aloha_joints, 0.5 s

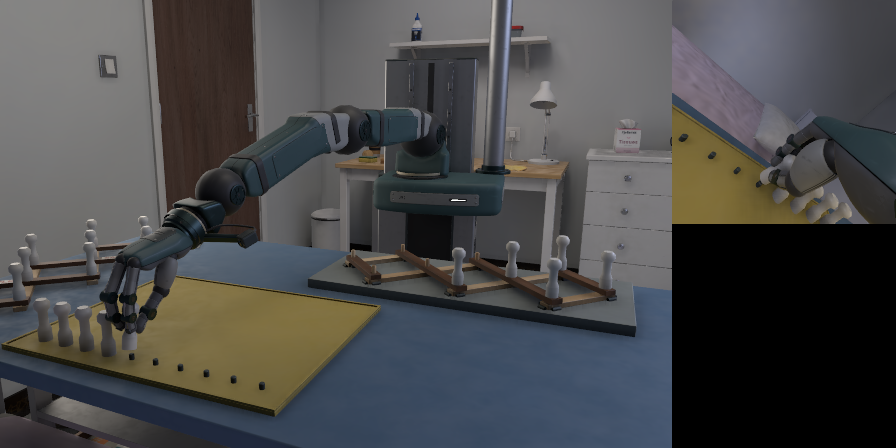R joints 17 79 29 11 0, 900 -242 836, 38 -12 -92, 88 -27 40, 4, tips 16 36 124, 24 53 125, 6 56 125. Torso joints 549. Base. Camera 1497 228 1127, -93 -29 -22, -30 95 -1
[0.298, 1.381, 0.514, 0.195, -0.002, 0.04, 0.016, 0.036, 0.124, 0.024, 0.053, 0.125, 0.006, 0.056, 0.125, 0.549, 0.000, 0.000, 0.000]

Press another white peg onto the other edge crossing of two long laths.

[0.280, 1.144, 0.748, 0.242, 0.000, 0.00, 0.016, 0.047, 0.120, 0.023, 0.049, 0.123, 0.006, 0.050, 0.122, 0.549, 0.000, 0.000, 0.000]
